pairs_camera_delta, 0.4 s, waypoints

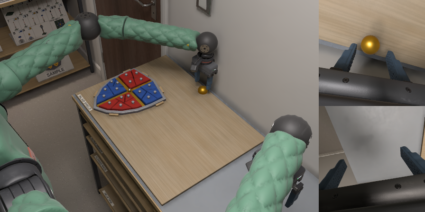R 295 212 939, 1 71 70, -59 -56 58, 110. L 191 -103 1563, 1 72 70, -64 -53 56, 60. Base. Camera 1084, -1 -71 -70

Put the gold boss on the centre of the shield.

R: position x=+0 y=+0 z=+0 | L: position x=+4 y=+25 z=+21 rotation rx=+0.0 ry=+0.1 rz=+0.2 | base forward=+0 left=+0 turn_left=+0.0
